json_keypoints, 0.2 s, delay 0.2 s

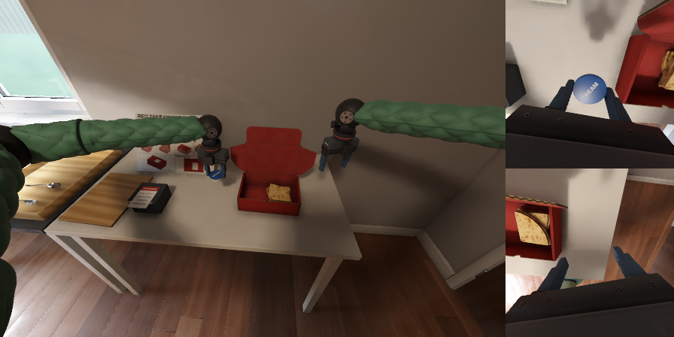R 739 -248 203, 0 0 -100, 32 -95 0, 84. L 724 210 142, 0 1 -100, -15 -99 -1, 57. Base. Head 5 38. Camera 150 7 639, 78 7 -62, 9 -100 0
{"right": {"points": [738.8, -247.6, 323.4, 722.0, -198.6, 203.4, 755.3, -296.9, 203.5]}, "left": {"points": [724.3, 209.1, 261.9, 718.9, 172.0, 141.6, 730.0, 247.8, 142.1]}, "base": [0.0, 0.0, 0.000], "head": [0.088, 0.662]}

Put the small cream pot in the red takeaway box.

{"right": {"points": [738.4, -247.6, 323.4, 721.8, -198.7, 203.3, 755.0, -297.1, 203.5]}, "left": {"points": [736.9, 104.8, 257.8, 733.1, 68.4, 137.7, 740.3, 141.9, 137.9]}}
